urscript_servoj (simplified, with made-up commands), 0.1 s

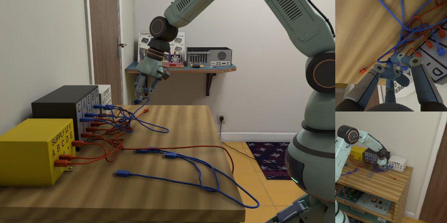R joints 21 20 100 24 35 -47, 524 -153 906, 33 6 -94, 93 15 34, 16, tips 0 28 100, 10 1 143, -10 1 143. Torso joints 185. Base. Camera 405 944 1160, 2 -96 -26, -100 -2 -1
servoj([0.3593, 0.3445, 1.7496, 0.4211, 0.6121, -0.8185])
rq_move(226)
set_thumb([0.000, 0.028, 0.100])
set_index([0.010, 0.001, 0.143])
set_middle([-0.010, 0.001, 0.143])
set_torso([0.185])
set_base([0.000, 0.000, 0.0000])

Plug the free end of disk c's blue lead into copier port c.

servoj([0.3602, 0.3501, 1.7403, 0.4023, 0.6115, -0.7797])
rq_move(231)
set_thumb([0.000, 0.028, 0.101])
set_index([-0.008, -0.001, 0.133])
set_middle([0.008, -0.001, 0.133])
set_base([0.000, 0.000, 0.0001])
